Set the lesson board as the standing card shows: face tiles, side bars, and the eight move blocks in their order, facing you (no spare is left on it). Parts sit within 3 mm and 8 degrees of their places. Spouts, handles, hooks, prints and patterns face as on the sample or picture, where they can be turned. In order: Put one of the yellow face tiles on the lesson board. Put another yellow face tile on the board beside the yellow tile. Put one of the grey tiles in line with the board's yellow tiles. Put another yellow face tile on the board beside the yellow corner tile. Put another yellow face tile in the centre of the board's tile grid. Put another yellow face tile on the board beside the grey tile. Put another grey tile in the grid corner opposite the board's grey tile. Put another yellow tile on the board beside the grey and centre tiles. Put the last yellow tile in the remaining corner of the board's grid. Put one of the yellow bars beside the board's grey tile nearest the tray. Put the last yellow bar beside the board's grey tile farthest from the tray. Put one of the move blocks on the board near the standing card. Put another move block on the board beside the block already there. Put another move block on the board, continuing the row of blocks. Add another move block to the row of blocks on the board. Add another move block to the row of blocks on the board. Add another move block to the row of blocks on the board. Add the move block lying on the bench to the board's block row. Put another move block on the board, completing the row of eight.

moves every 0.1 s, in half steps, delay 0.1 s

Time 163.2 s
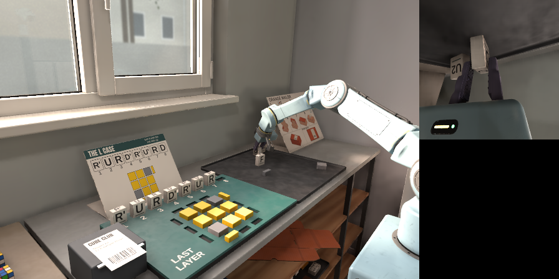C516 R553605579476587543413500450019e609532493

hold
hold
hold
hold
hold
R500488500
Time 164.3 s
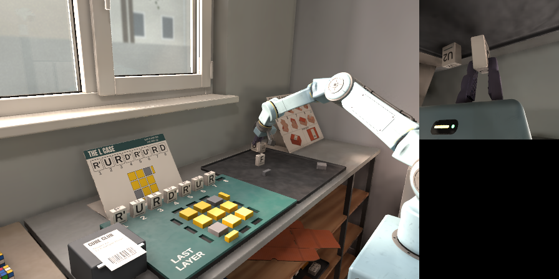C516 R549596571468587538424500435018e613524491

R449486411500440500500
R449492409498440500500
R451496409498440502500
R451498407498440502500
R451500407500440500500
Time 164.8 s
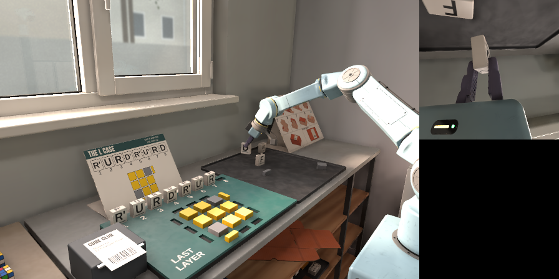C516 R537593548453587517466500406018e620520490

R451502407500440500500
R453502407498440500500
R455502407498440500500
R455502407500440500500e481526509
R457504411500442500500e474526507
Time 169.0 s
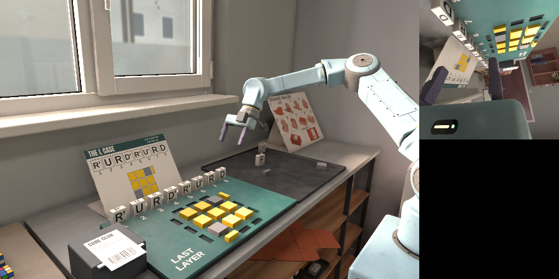C516 R525572484468587462574498433072e620511485

hold
hold
hold
hold
hold
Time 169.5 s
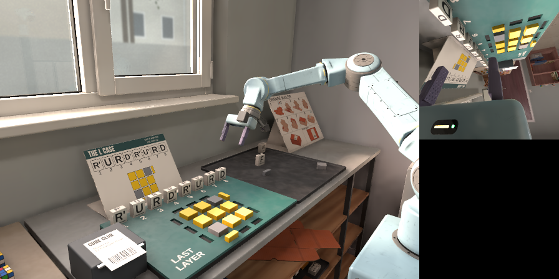C516 R525572484468587462574498433072e620511485

hold
hold
hold
hold
hold
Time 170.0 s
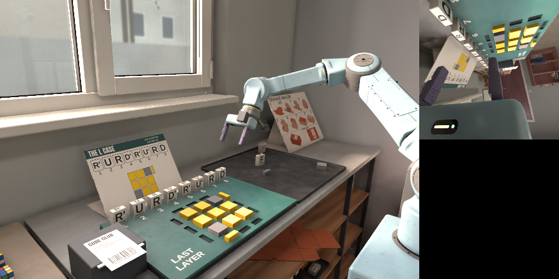C516 R525572484468587462574498433072e620511485

done
